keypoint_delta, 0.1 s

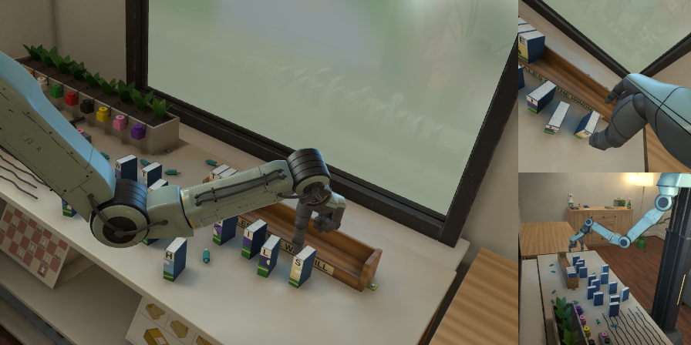R 203 695 900, 0 100 0, 59 0 81, 52, tips 20 7 149, 20 105 150, 8 53 90, -14 48 79. Base. Camera 1591, 6 52 85, 99 -12 0

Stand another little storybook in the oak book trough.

R500521500498500496503500504t500500500i500500500m500500500r500500500 B500500500
